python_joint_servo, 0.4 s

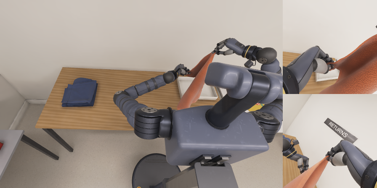R joints 58 55 -20 126 78 -64 13, 492 -156 673, 46 39 -80, 55 58 60, 0, tips 14 45 124, 22 53 127, 3 45 123, -13 47 121, -28 49 109. L joints 50 27 -64 107 19 -39 111, 559 -92 448, 10 -90 -41, -99 -9 -6, 0, tips 14 -38 125, 21 -52 126, 2 -50 125, -12 -47 121, -28 -49 109. Torso joints 936. Base. Camera -177 284 1152, 60 -5 -80, 1 -100 7
right.servo_j([1.008, 0.957, -0.347, 2.207, 1.368, -1.117, 0.235])
right.gripper.move(0.000)
right.move_thumb(0.014, 0.045, 0.124)
right.move_index(0.022, 0.053, 0.127)
right.move_middle(0.003, 0.045, 0.123)
right.move_ring(-0.013, 0.047, 0.121)
right.move_little(-0.028, 0.049, 0.109)
left.servo_j([0.868, 0.469, -1.124, 1.871, 0.330, -0.673, 1.931])
left.gripper.move(0.000)
left.move_thumb(0.014, -0.038, 0.125)
left.move_index(0.021, -0.052, 0.126)
left.move_middle(0.002, -0.050, 0.125)
left.move_ring(-0.012, -0.047, 0.121)
left.move_little(-0.028, -0.049, 0.109)
torso.move(0.936)
base.move(0.000, 0.000, 0.000)

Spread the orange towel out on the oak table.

right.servo_j([1.069, 0.906, -0.397, 2.216, 1.389, -1.152, 0.188])
right.move_thumb(0.020, 0.081, 0.103)
right.move_index(0.018, 0.027, 0.114)
right.move_middle(0.005, 0.039, 0.119)
left.servo_j([1.033, 0.604, -1.224, 1.883, 0.553, -0.599, 1.798])
left.move_thumb(0.020, -0.078, 0.103)
left.move_index(0.018, -0.027, 0.114)
left.move_middle(0.005, -0.039, 0.119)
